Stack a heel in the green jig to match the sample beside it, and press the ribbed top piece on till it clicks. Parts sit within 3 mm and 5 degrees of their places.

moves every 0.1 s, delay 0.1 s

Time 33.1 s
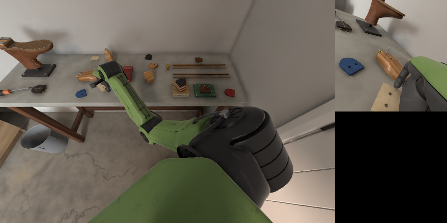C558 R415621370473596510437475574031t516515609i516578608m506543568r490541560e486613301

R541474511513515523500t500508498r500501498
R546475511514514523500i501492498m500501498r500501498
R551478509515511520500
R554480509517507517500m500501498r500501498
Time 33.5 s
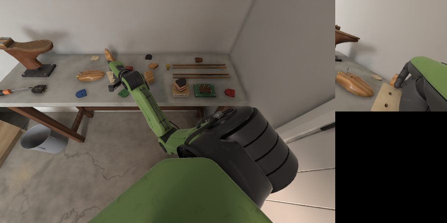C558 R433609375448578535468444576031t516515609i516578608m506544565r490542558e504625294

R555484508519503513500
R555487508520499509500
R555489507520494502500
R552490507520489496500
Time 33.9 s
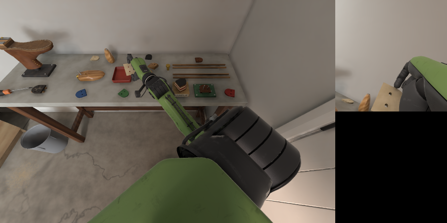C558 R456602379437555555481420558031t516515609i516578608m506545563r490543556e535629294

R545492506518485491500
R538494505515483487500
R534495504512482483500
R531496504510482480500
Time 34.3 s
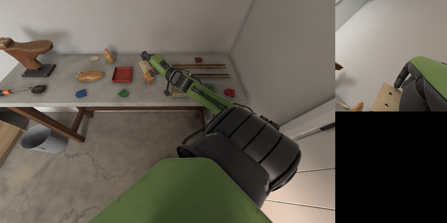C558 R475598381433551553458414530031t516515609i516578608m506545563r490543556e574609306

R528496504508481479500
R526496504505481477500
R524497503501481476500
R522497503499481475500
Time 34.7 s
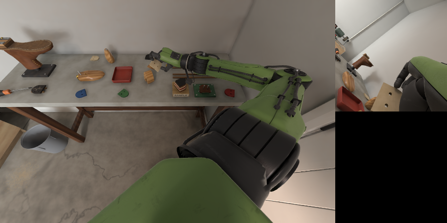C558 R489598382440571538424435503031t516515609i516578608m506545563r490543556e592561323

R520498503497482475500
R518499503494484474500
R517500503492485474500
R515500504490486474500
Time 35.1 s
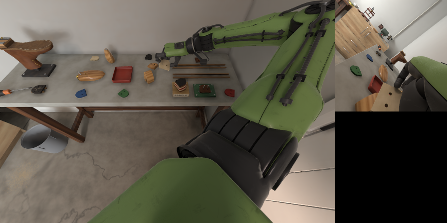C558 R497598382461589521408463487031t516515609i516578608m506545563r490543556e585535330

R513501504489488474500
R510502504488490474500
R507501503489493479500
R504501501492495484500
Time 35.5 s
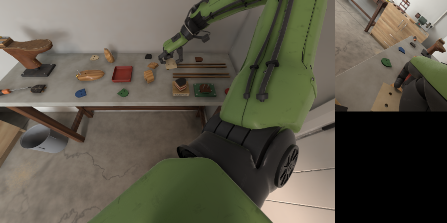C558 R504599383495600501403495474031t516515609i516578608m506545563r490543556e562515338

R503501501495497491500
R501501500
R500501500500500499500
hold
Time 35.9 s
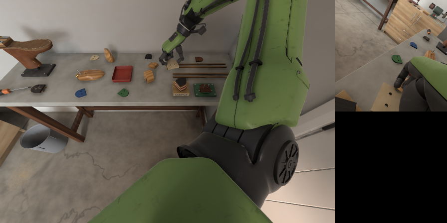C558 R505599383506600494404504471031t516515609i516578608m506545563r490543556e551513341

hold
B500500494
B500500479
B500500461
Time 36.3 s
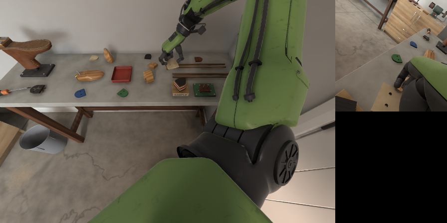C558 R505599383506600494404505471031t516515609i516578608m506545563r490543556e550513341

R502499500 B500500446
R503499500500501501500 B500500438
B500500436
B500500440
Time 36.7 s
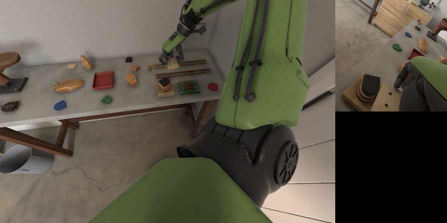C558 R506599383505600494404504472031t516515609i516578608m506545563r490543556e551513341

B500500450
R499500499 B500500465
B500500483
R498500500
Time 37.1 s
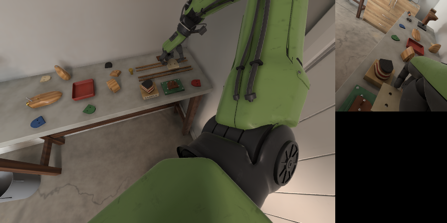C558 R506599383505600494404503472031t516515609i516578608m506545563r490543556e551513341

R497500500501499499500
hold
hold
R501499499
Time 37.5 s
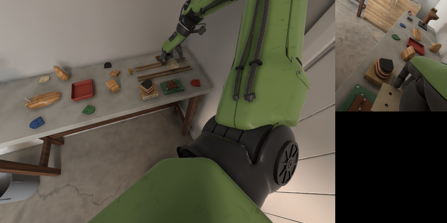C558 R505599383506600495404504471031t516515609i516578608m506545563r490543556e551513341

hold
hold
hold
hold
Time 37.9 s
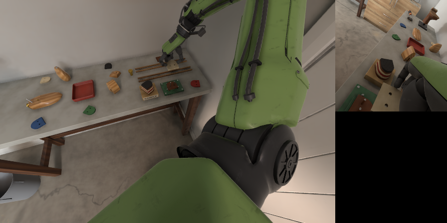C558 R505601383506600495404504471031t516515609i516578608m506545563r490543556e551513341

R500500500
R500503500e500503500
R500510500e500511500
R500519500e500518500
R500524500e500522500
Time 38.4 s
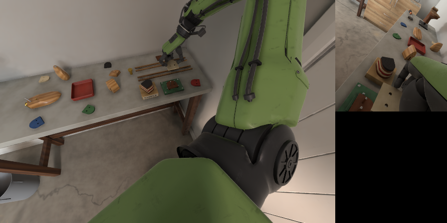C558 R506601383506600495404504471031t516515609i516578608m506545563r490543556e551512341

R499525500e500523500
R499522500t499509497i501493499m500501499e500522500
R499516500e500519499
hold
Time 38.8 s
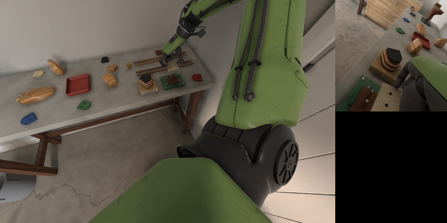C558 R505601383506600495404504471031t515516608i516579609m506545563r490543556e551513341

R500501500
hold
hold
hold
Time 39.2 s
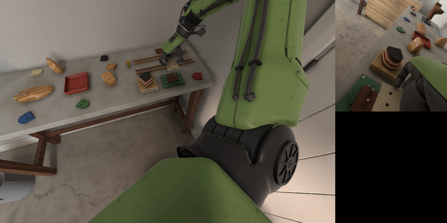C558 R505600383506600495404504471031t515516608i516579609m506546562r490543556e551513341

R499492500499500500500
R499482501498499501500
R499470501498499502500
R500464500497499502500t501508499i501491498
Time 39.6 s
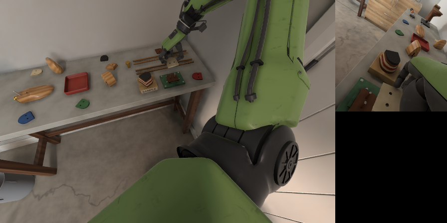C558 R505593383505600493405502470031t515516608i516579609m506546562r490543556e551511340

R501468499497499501500
R501477499498499501500
R500488499
hold
